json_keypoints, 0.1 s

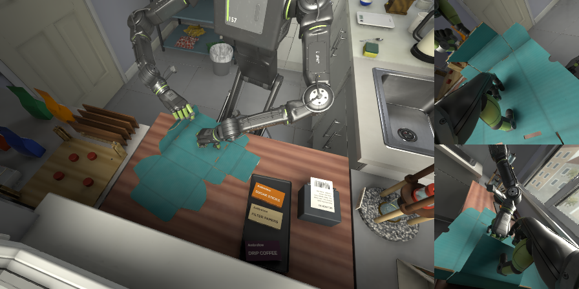R 445 -56 122, 7 34 -94, 15 93 35, 29, tips 16 16 107, 16 78 108, 6 44 74, -10 40 66, -22 39 60. L 442 42 0, 2 -1 -100, -9 100 -1, 29, tips 15 -16 107, 16 -77 107, 6 -44 74, -10 -40 66, -21 -39 60. Base. Camera 851 352 770, -47 -30 -83, -53 85 -1
{"right": {"points": [437.1, -96.8, 234.5, 441.1, -78.8, 113.3, 448.7, -33.2, 130.4], "thumb": [15.9, 16.3, 107.0], "index": [15.9, 77.7, 107.7], "middle": [6.1, 43.5, 74.5], "ring": [-10.0, 40.2, 66.2], "little": [-21.7, 38.9, 59.7]}, "left": {"points": [439.4, 43.8, 119.5, 439.3, 66.9, -0.8, 443.9, 17.8, -0.1], "thumb": [15.4, -16.1, 107.0], "index": [16.0, -77.3, 107.4], "middle": [6.0, -43.5, 74.2], "ring": [-10.2, -40.5, 65.8], "little": [-21.1, -39.2, 59.5]}, "base": [0.0, 0.0, 0.000]}

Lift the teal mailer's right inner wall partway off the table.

{"right": {"points": [443.9, -74.8, 248.5, 446.3, -65.6, 126.4, 453.3, -18.9, 139.9], "thumb": [15.6, 15.7, 106.7], "index": [15.8, 77.6, 108.1], "ring": [-10.0, 40.2, 67.0], "little": [-21.4, 39.6, 59.3]}, "left": {"points": [437.9, 46.0, 105.7, 436.8, 68.4, -14.9, 441.2, 17.7, -13.6], "thumb": [13.2, -14.1, 109.9], "index": [15.8, -77.5, 107.6], "middle": [5.5, -43.5, 74.0], "ring": [-10.2, -40.5, 66.6], "little": [-20.7, -39.3, 59.6]}, "base": [0.1, 0.1, 0.000]}
